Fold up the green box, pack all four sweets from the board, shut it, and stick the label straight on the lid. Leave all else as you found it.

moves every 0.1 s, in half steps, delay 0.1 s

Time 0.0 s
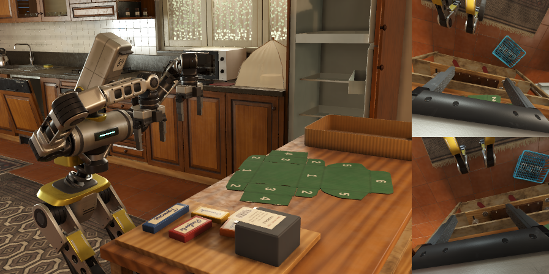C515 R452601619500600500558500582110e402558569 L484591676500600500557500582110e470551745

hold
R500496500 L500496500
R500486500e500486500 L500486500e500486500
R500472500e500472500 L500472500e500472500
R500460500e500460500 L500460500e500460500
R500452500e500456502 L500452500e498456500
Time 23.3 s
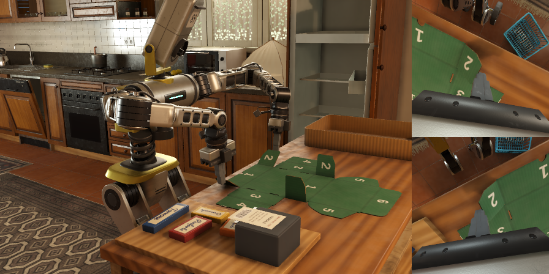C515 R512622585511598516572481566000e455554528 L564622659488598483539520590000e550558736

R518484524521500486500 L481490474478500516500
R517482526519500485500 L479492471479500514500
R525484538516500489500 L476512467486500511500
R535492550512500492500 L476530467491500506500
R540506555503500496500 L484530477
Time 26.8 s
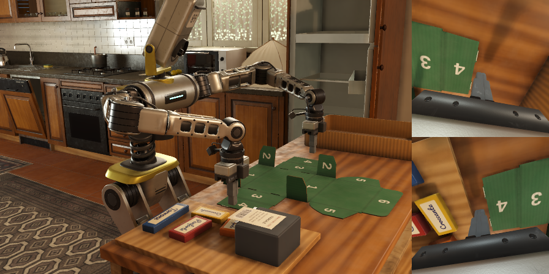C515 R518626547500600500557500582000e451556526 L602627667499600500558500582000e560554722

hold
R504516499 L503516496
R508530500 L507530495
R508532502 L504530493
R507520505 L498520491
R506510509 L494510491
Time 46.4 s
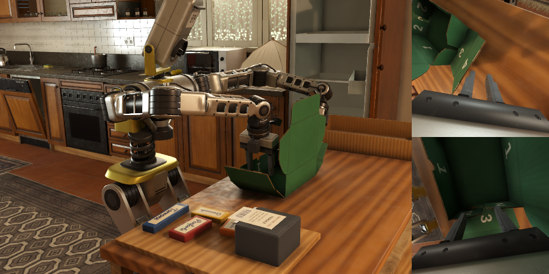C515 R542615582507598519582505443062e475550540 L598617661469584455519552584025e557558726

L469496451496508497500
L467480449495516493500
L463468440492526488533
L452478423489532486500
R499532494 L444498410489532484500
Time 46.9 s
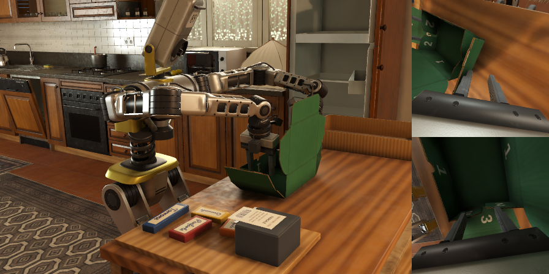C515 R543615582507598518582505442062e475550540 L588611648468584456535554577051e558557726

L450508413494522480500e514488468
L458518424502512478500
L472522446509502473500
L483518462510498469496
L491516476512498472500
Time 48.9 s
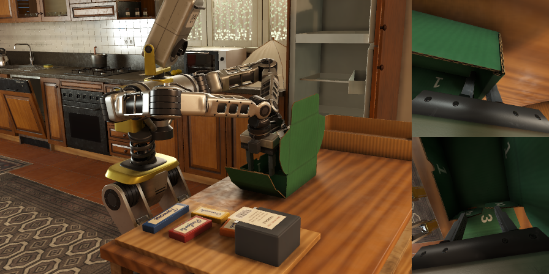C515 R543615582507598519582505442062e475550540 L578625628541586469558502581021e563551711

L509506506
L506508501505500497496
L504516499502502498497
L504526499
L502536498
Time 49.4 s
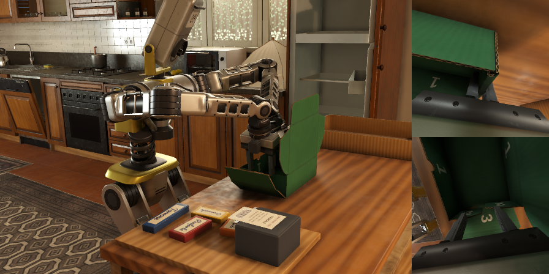C515 R543615582507598519582505442062e476550540 L579625629543585470558500582010e563551712

L502548500502502502509
L502558500
L505544497
Le503526495
L507536497
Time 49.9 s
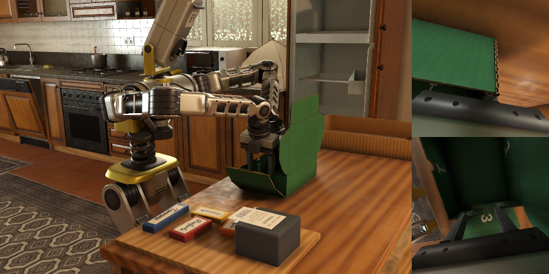C515 R542615582507598519581505442062e476551540 L579629629542586471558499582010e564554710

hold
hold
hold
R499514494500490500500 L507530497
R498494491503476495500 L507526497
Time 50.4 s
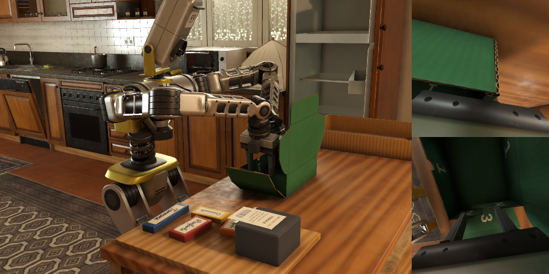C515 R542615582507598519582505443062e476551540 L579630629541586471558499582010e564554711

R498462489505462485500 L507522497496500497500
R500430490507450477500 L507518495
R496426487507448475500 L507516495
R489440482505450474500 L507512495
R483454470503454474500
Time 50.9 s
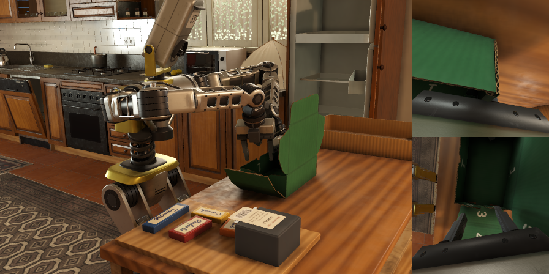C515 R540602579514595528597491479064e468549535 L579630629541587471558500582010e564554711

R477468463503456474500
R465482450501452472500
R455490440500448467462
R452498435501448465500e412526472
R454506436498452467500
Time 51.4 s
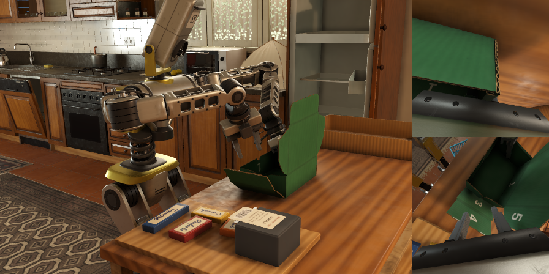C515 R531595566526589538591464522034e451554526 L579629629541586471558500582010e564554711

R459522441497460473500
R461542448498470479500
R470570455498484487500
R478588465
R491576484
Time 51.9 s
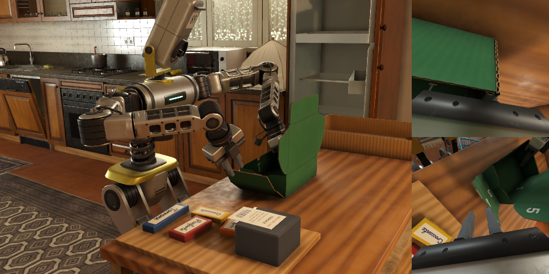C515 R520606552532584545573448545026e432562523 L579629629541586471558500582010e564554711

R504552501
R522528525498496500500
R534514543498494498500
R534502545496492497500e538492501
R527494540495490495500e532488502
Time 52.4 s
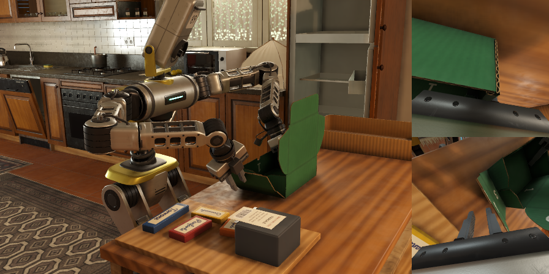C515 R525615558531584545570448548026e437566523 L579629629541586471558500582010e564554711

R530482543494484491500e534496505
R540484555492476488532e549500508
R553496572490472488500e565500511
R565504576489472486500e576500517 Le500512498
R561508571484480491500
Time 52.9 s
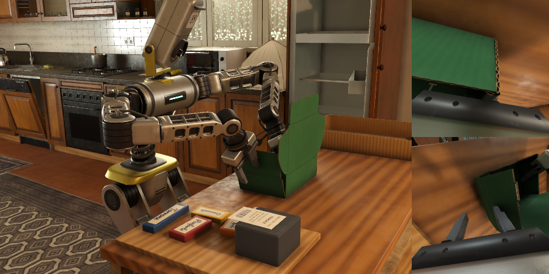C515 R536612573532584544553446565058e451565526 L579629629541586471558500581010e564554711

R555516562479490494500
R540520545472498499500
R525518527467502502495
R516516513467504504500
R509514504469504504500
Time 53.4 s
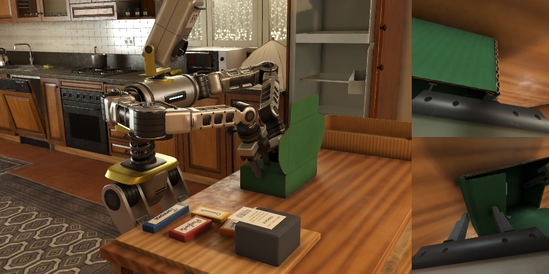C515 R545615584532591525549461578052e465561532 L579629629542586471558500582010e564554711

R508514502471506502500
R508516502471506500500
R506520499472506499500
R505522497470506496500
R503524495469506492500
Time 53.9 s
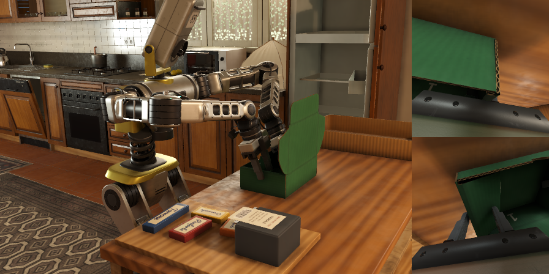C515 R546619584532595498553483583052e474555538 L579629629542586471558500582010e564554711

R502526492467508489489
R500526490468508486500
R498522487472506486500
R496518489484504491500
R494514489495502497489
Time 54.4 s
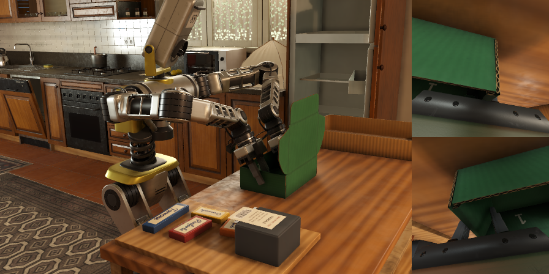C515 R546624582542586471557499582042e481554544 L579629629541586471558500582010e564554711

R494508489
R496506489502500502469
R498504491
R498504491
R499504494
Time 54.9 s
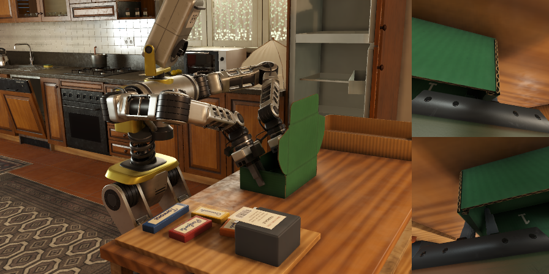C515 R545625580544585472558498582016e479554542 L579629629541586470558500581010e564554711

R501508496495500503493
R504516501
R504526501
R504534503
R502542502
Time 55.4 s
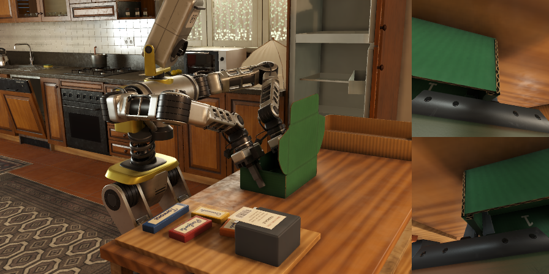C515 R544627580543585469558500582010e480555543 L579629629542586471558500582010e564554711

R502540502
R502540502
hold
R504538501
hold
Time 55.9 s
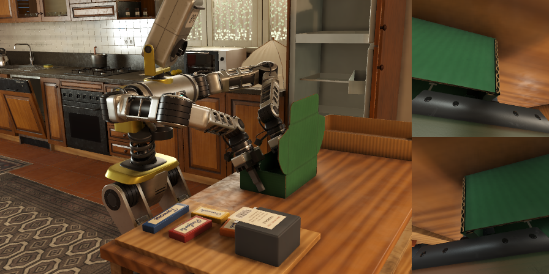C515 R544629580541586470558500581010e480557543 L579629629542586471558500582010e564554711

R504536501
R504532501
R504514501 L504512499
R504498501498498498520 L504510501
R506492501 L504508501
R506490499499500496500 L504506501
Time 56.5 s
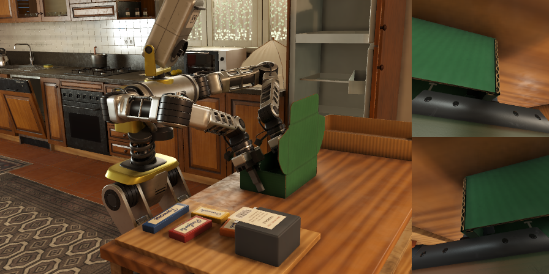C515 R544629580540587471558500582030e480556543 L579629629541586470558500582010e564554711

R499474504502500500500
R493452507507500507500 L504504499
R486428509511500514500 L504502501
R480414508515502519500 L504500499
R474422495515508517500
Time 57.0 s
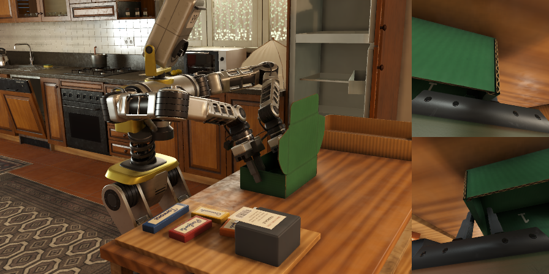C515 R542617581535591476558499581030e477548541 L579629629542586470558500582010e564554711

R470442476516518511500e465472481 L501502496
R461462448519534506500e445482467 L496502481
R454472424522550504540 L489502461
R447476408522558502540 L483502440
R446476404522560504536 L481502429
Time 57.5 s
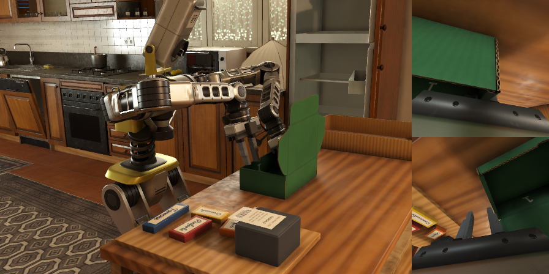C515 R533604572523596484576493565044e466544535 L578629625542586470558500581010e565554707

R444476403519560506500 L480504425498498500500
R444476403517562505500 L481504431
R444476403517562507500 L484504446
R446476404516562509500e437500488 L487504461
R445476406515562509500e446494493 L494502478
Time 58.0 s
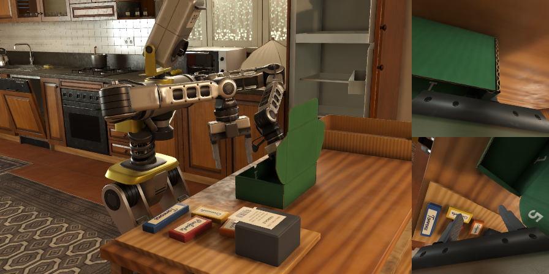C515 R518597546511599492599490512080e444546526 L574629608542586471557500582010e567554689

R445476408510560510500
R453480419508552510500
R464484436507542507500
R479492463503524505500
hold
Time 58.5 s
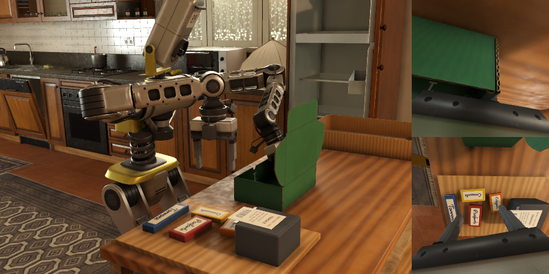C515 R505591523501600500592499461080e433546525 L573629605542586470557500582010e567554686

R500500500500500502500
hold
hold
R497508495500502500497 L500500500500500500521
R490518490500504500500 L500494500
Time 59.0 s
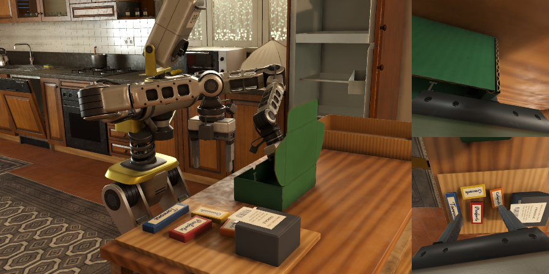C515 R504591522500600500591500458080e433546525 L573629605542586470557500582015e567554686

R483528484500508500500 L493474505504500503500
R477534481500510500500 L484448511507500507500e494460509
R474538478500512500500 L476420518510500512500
R470542476500514500500 L474406528511498516500
R469546473498514500500 L486414540510492522500
